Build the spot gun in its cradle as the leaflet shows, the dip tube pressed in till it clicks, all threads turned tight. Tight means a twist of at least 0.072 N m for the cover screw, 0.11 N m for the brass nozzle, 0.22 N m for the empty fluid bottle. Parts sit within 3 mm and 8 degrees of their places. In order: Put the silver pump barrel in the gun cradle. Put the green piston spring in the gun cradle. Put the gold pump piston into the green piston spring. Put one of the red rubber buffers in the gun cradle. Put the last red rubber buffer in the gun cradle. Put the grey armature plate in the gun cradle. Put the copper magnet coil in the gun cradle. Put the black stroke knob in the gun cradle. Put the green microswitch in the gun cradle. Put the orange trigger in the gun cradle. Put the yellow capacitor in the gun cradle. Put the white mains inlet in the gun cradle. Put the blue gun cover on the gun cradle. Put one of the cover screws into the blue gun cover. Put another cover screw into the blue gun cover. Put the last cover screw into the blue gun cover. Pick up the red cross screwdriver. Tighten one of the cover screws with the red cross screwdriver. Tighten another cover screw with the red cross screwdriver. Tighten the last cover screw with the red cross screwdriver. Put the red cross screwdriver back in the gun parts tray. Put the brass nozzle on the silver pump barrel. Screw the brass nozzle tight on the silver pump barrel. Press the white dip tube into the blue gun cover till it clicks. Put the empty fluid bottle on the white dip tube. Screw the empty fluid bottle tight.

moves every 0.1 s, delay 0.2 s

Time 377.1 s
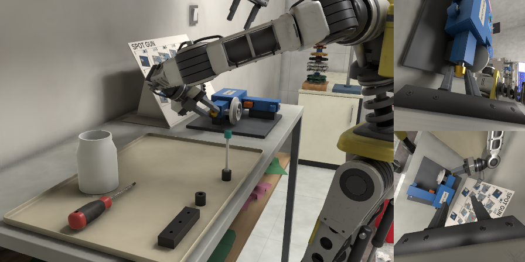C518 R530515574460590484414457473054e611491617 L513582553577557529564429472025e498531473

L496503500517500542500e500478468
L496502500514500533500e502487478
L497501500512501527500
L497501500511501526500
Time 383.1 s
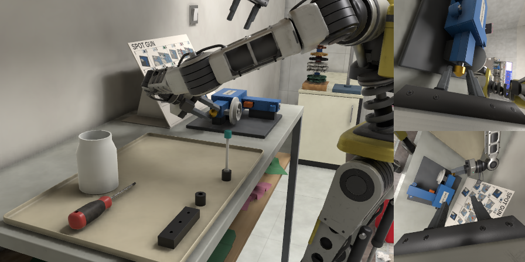C518 R530515574460590485414457473054e611491617 L513582553586545525551417477034e501537477

L500500499498500498500
hold
L499501500502500504500
L499502500506500514500
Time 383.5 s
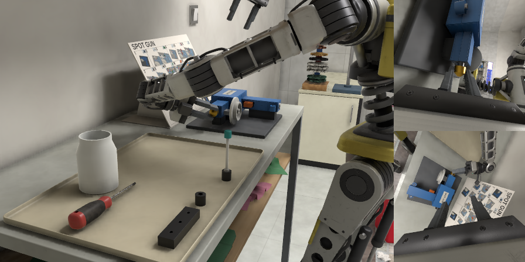C518 R530515574460590484414457473054e611491616 L513581553591534522538409483025e503540485

L499502500510500524500e490487466
L498503500513499532500
L497503500515500537500
L497503500517500542500
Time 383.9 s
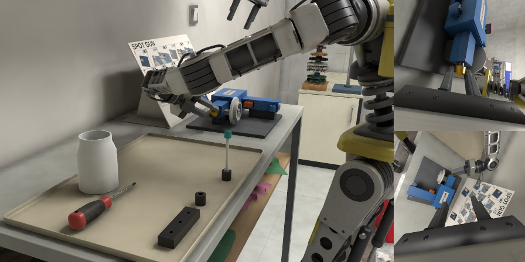C518 R530515574460590484414457473054e611491616 L513582553580554528560425473025e501537477

L496504500518500545500
L496503500517500541500e500481466
L496502500515500534500e501485476
L496502500513500530500
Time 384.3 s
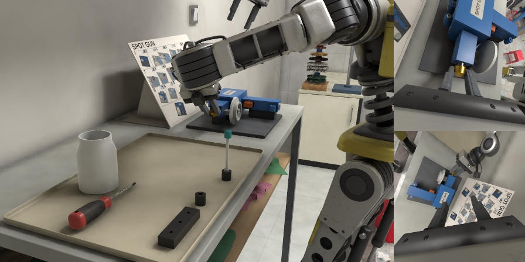C518 R531515574460590484414457473054e611491617 L512582553535581547590484460025e499530458

L497501501511500528500
L497501501510500526500
L497500501510500523510
L498500501506500514509
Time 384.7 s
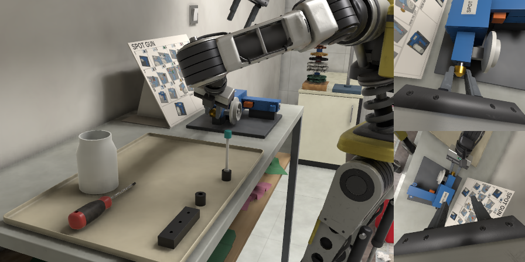C518 R531515574460590484414457473054e611491617 L512582554498577563586533462025e500527449

L500501500500501502500
L500501500494501488500
L500501499491500479500
L501501499489499474500
